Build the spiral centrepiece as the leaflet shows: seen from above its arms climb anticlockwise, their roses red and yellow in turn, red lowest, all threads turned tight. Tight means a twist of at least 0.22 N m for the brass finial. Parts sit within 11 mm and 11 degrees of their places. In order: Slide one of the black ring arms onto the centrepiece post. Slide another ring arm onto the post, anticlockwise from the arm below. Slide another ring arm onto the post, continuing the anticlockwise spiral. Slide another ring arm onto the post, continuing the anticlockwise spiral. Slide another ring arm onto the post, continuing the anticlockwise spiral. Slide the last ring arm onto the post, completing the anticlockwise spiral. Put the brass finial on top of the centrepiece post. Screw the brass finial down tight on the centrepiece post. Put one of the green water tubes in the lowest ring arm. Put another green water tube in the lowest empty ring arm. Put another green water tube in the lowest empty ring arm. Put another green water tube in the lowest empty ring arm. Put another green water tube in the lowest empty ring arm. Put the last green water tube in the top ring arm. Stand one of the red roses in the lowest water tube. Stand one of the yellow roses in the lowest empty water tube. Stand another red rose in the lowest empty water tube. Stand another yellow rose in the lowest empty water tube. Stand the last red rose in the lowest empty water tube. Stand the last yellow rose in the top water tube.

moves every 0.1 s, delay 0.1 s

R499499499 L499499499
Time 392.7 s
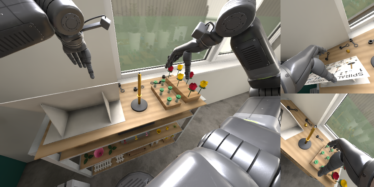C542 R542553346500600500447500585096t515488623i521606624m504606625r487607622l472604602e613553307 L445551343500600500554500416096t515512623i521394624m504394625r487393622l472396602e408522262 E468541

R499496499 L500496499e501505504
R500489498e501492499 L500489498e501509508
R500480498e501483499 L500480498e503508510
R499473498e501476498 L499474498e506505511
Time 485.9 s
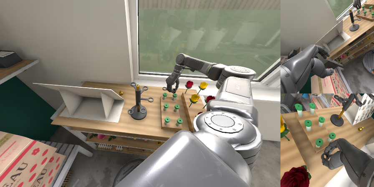C547 R563625377530595492413524456022t515527624i523564625m506564625r491541557l479540552e597561327 L393548251500600500484500401046t515484624i524423626m506423625r490460566l478461560e379543164 E465547

R456460491
R455462490499497500500
R456463489499497500500r500502499l500501499
R456463486500496500500e483495513
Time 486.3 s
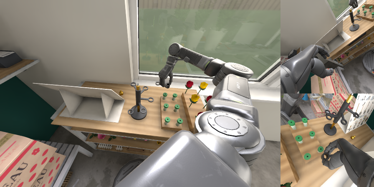C547 R546608374531595492415524453022t515527624i523564625m506564625r490541557l479541552e594560330 L393548251500600500484500401046t515484624i524423626m506423625r490460566l478461560e379543164 E465547

R457463484500495500500e482492513
R459463481500494500500e481492513
R460463478500493500500e479495513
R463463475499492500500
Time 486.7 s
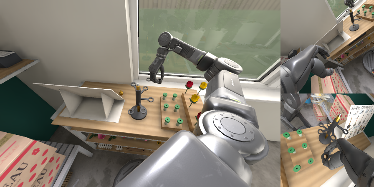C547 R528593367531595495418524447022t515527624i523564625m506564625r490543556l478541551e586558335 L393548251500600500484500401046t515484624i524423626m506423625r490460566l478461560e380543164 E465547

R464463473499491500500
R465463470500490500500
R466464468500489501500e475483511 Le500500499
R466466466499488501500e474478509
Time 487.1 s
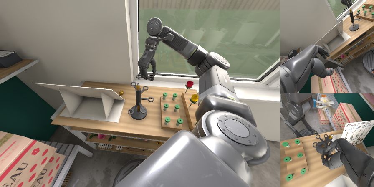C547 R514578357532595499426524438022t515527624i523564625m506564625r490543556l478541551e576555341 L393548251500600500484500401046t515484624i524423626m506423625r490460566l478461560e380542164 E465547

R468471467499489500500e474477508
R472484471500490500500e478485506
R478495477500492500500e481493505
R487507486500495500500e489501503
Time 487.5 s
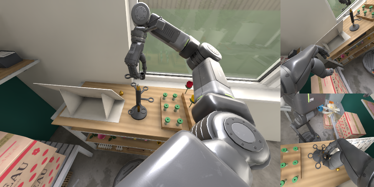C547 R501567344531595504437524426022t515527624i523564625m506564625r490543556l478541551e566547344 L393548251500600500484500401046t515484624i524423626m506423625r490460566l478461560e380543165 E465547

R495512494
R500510499
hold
R501500500
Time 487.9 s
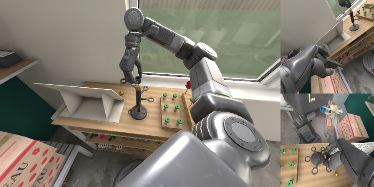C547 R497571340532595505440524424022t516527624i523564625m506564625r490543556l478541551e563548345 L393548251500600500484500401046t515484624i524423626m506423625r490460566l478461560e380543164 E465547

hold
hold
R501499500497500502500t500518495m500489496
R502500500495500503500
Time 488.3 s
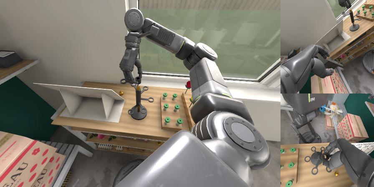C547 R497571340531595505440524424022t515527624i523564625m506564625r490543556l478541551e563548345 L393548251500600500484500401046t515484624i524423626m506423625r490460566l478461560e380543164 E465547

R502504500496501503500
R502509500497501502500i499491497
R501511500
R500511500
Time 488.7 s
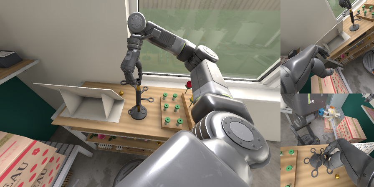C547 R497574340528596499439517423022t515527624i523563625m506564625r490543556l478541551e565550345 L393548251500600500484500401046t515484624i524423626m506423625r490460566l478461560e380543164 E465547

R500510499
R501510499500499501500
R501511500500498501500
R501512500500497500500
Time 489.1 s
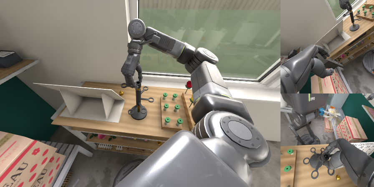C547 R497578340527596499439517422022t515527624i523563625m506564625r490543556l478541551e566552344 L393548251500600500484500401046t515484624i524423626m506423625r490460566l478461560e380543164 E465547

R501512500500497500500
R501510500
R501505500500499500500
R501501500
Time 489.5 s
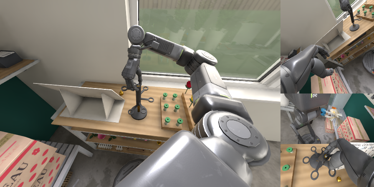C547 R497583340527596500442517421022t515527624i523563625m506564625r490543556l478541551e567554344 L393548251500600500484500401046t515484624i524423626m506423625r490460566l478461560e380543164 E465547

Rt502519495i499492498m499489495
hold
hold
Rt501510498i500496499m500494498
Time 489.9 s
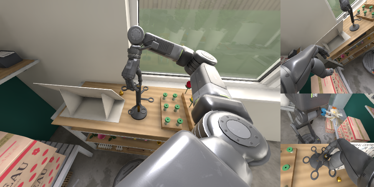C547 R497583340527596500442517420022t515527624i523564625m506564625r490543556l478541551e566555345 L393548251500600500484500401046t515484624i524423626m506423625r490460566l478461560e380543165 E465547

Rt499500500i500499500m501500500
Rt500499500i500501500m500501500
R501500500t500499500i500502500m500502500
Rt500498500i500502500m500502500
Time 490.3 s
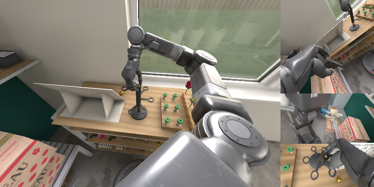C547 R497583340527596500442517420026t515525624i524565626m506566626r490543556l478541551e566554345 L393548251500600500484500401046t515484624i524423626m506423625r490460566l478461560e380543165 E465547

Rt500498500i500503500m500503500
Rt500495500i500506500m500507500r500499504l500500502
Rt500497500i500506500m500506500l500499503
Rm500504500r500498507l501498506
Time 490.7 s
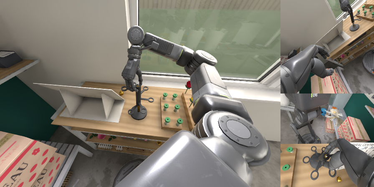C547 R497583340527596500442517420034t515521624i524569626m506571626r490542558l478541552e566555344 L393548251500600500484500401046t515484624i524423626m506423625r490460566l478461560e380543164 E465547

Ri500502500l500499504
R500496500r500500503l500500503
R500489500r500500502l500500502
R500481500r500500502
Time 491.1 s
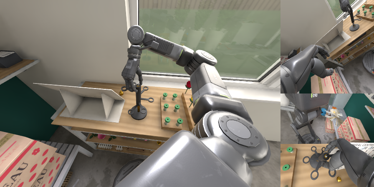C547 R497582340527596500442517420037t515520624i524572626m506573626r490541563l478540557e566554344 L393548251500600500484500401046t515484624i524423626m506423625r490460566l478461560e380543164 E465547

R501475501500501500500e496487501 Le500500500
R499477506500504501500t500497500i500504500m500503500l500500501
R497486515501508502500r500499501
R495498523502513502500
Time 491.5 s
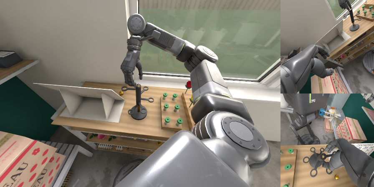C547 R496574341526596500439516422040t515519624i524574626m506575626r490541565l478540558e565550345 L393548251500600500484500401046t515484624i524423626m506423625r490460566l478461560e380543165 E465547

R493507529502516503500l501500501
R491513532502518504500
R489515533503520504500
R487516531504520504500l500499500
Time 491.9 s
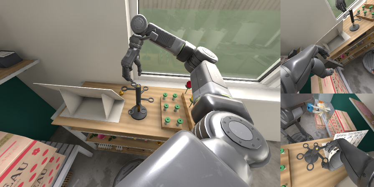C547 R493577353522598496422515439044t515518624i524576626m506576626r490540566l479540559e565551345 L393548251500600500484500401046t515484624i524423626m506423625r490460566l478461560e380543164 E465547

R486515529504519504500
R484515528503519504500e500502500
R483515526503520505500
R481515525503520505500
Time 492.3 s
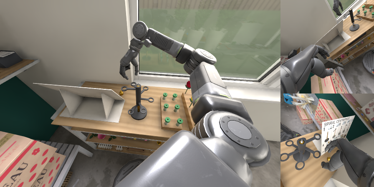C547 R486583365516599495408513463044t515518624i524576626m506576626r490540566l479539559e565553345 L393548251500600500484500401046t515484624i524423626m506423625r490460566l478461560e380543164 E465547

R479515524504519504500
R477515522504519504500
R476515520503520504500
R474515519503520504500
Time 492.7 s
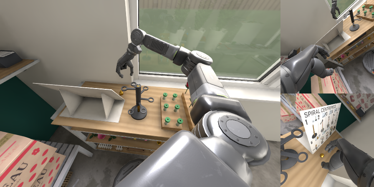C547 R477590375509600496401508491044t515518624i524576626m506576626r490540566l479539559e563555345 L393548251500600500484500401046t515484624i524423626m506423625r490460566l478461560e380543164 E465547

R472515517503519504500
R474520515503518504500
R476529512503516504500
R482541509503512503500e493513500
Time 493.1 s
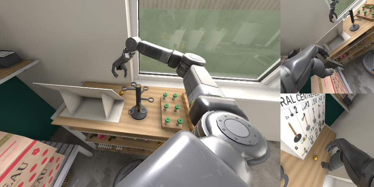C547 R466598382503600498402503518044t515518624i524576626m506576626r490540566l479539559e558558346 L393548251500600500484500401046t515484624i524423626m506423625r490460566l478461560e380543164 E465547

R488549506502508502500
R494553503501505501500
R497552501
R499542500
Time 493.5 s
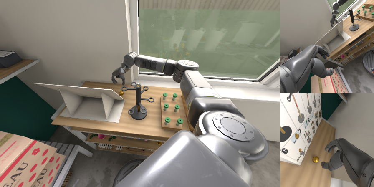C547 R461618384501600499404501528044t515518624i524576626m506576626r490540566l479539559e554565346 L393548251500600500484500401046t515484624i524423626m506423625r490460566l478461560e380543164 E465547

R501530500
R501516499
hold
hold
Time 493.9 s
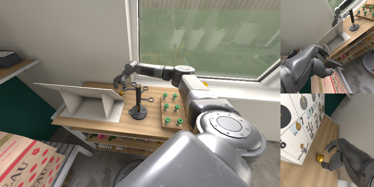C547 R461629385501600500404501528044t515518624i524576626m506576626r490540566l479539559e553571345 L393548251500600500484500401046t515484624i524423626m506423625r490460566l478461560e380543164 E465547

hold
R501499500
R501500500
R501506500
R501513499
R501521499
